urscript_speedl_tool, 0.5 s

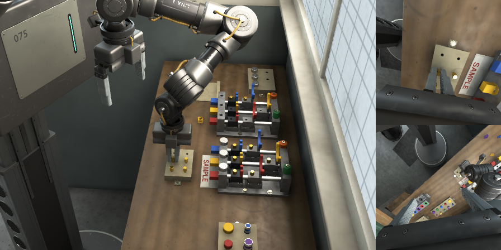R -143 559 824, 0 100 0, 53 0 85, 110. L -45 922 977, 0 100 1, 100 1 -8, 11. Base. Camera 964, 0 63 78, 100 0 0

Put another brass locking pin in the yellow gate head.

speedl(in_tool([0.000, 0.000, 0.000, 0.00, 0.00, 0.00]), a=5) # right
rq_move(0) # right
speedl(in_tool([0.072, 0.050, -0.133, -0.01, 0.00, 0.45]), a=5) # left
rq_move(255) # left
set_base([0.000, 0.000, 0.000])
